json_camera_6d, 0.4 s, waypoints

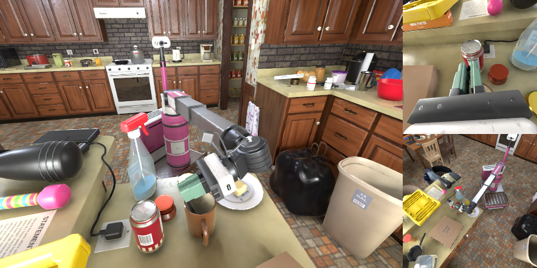R -35 130 418, -89 44 -13, -35 -45 82, 8. Camera 361, -2 -88 -48
{"arm": {"position": [-0.035, 0.130, 0.418], "rotation": [-0.305, -0.774, -0.554, -0.346, -0.452, 0.822], "gripper": 0.008}}

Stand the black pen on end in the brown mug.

{"arm": {"position": [-0.035, 0.137, 0.422], "rotation": [-0.307, -0.773, -0.555, -0.345, -0.453, 0.822], "gripper": 0.000}}
